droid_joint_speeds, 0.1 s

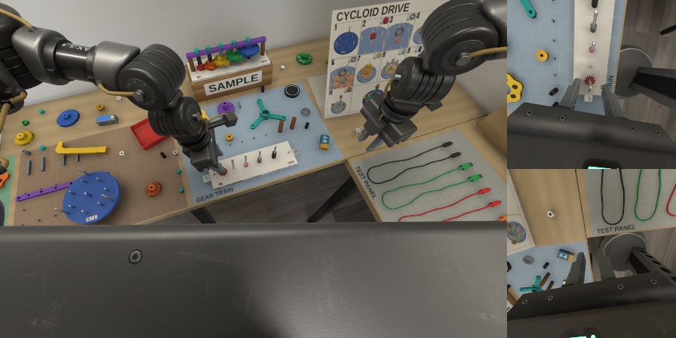R joints 107 43 -126 126 -63 -3 -125, 420 -300 121, 0 0 -100, -92 -40 0, 24. L joints 83 24 -101 127 -69 -18 108, 387 88 85, 4 -25 -97, -99 -16 -1, 41. Torso joints 777. Base. Camera 111 -1 630, 42 0 -91, -1 -100 0

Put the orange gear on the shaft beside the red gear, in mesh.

[0.01, 0.00, 0.00, 0.00, 0.00, 0.01, -0.01, 0.79, 0.42, 0.37, -0.36, 0.49, 0.11, 0.07, 0.20, 0.63, -0.003, 0.000, 0.000, 0.00]
